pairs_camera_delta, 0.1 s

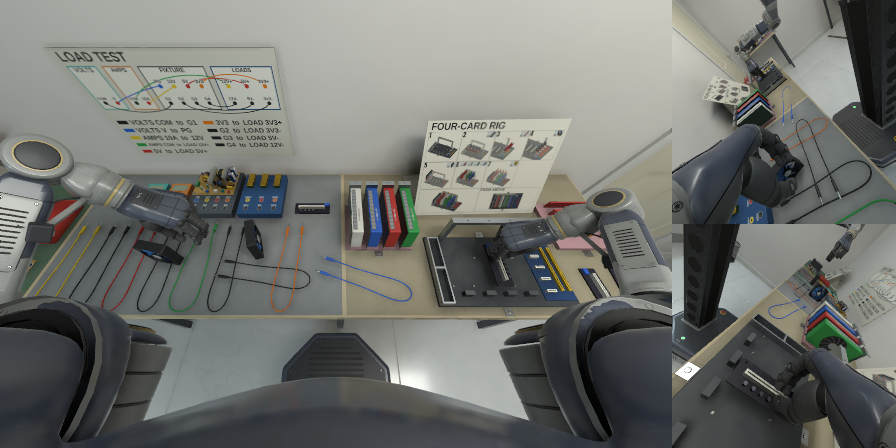R 458 91 628, -1 54 84, -100 -3 1, 3, tips 15 37 124, 24 55 125, 7 55 125, -10 43 56, -22 42 51. L -329 31 501, 1 54 84, -100 0 0, 23, tips 15 -28 124, 24 -65 125, 6 -66 125, -10 -40 66, -21 -39 60. Base. Head 0 57. Camera 648, 0 -54 -84

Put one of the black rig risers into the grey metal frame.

R: position x=+7 y=+9 z=+18 rotation rx=+0.2 ry=+0.0 rz=-1.3 grip=-2 thumb thumb_x=+1 thumb_y=+18 thumb_z=-6 index index_x=-2 index_y=-8 index_z=-3 middle middle_x=-1 middle_y=-8 middle_z=-4 ring ring_x=+0 ring_y=-1 ring_z=+0 little little_x=+1 little_y=-1 little_z=+0 | L: position x=+0 y=+0 z=+0 rotation rx=+0.0 ry=+0.1 rz=+0.0 grip=-1 thumb thumb_x=+0 thumb_y=+1 thumb_z=+0 index index_x=+0 index_y=+0 index_z=+0 middle middle_x=+0 middle_y=+1 middle_z=+0 ring ring_x=+0 ring_y=+0 ring_z=+0 little little_x=+1 little_y=+0 little_z=-1 | head pan=-0.1 tilt=-0.1
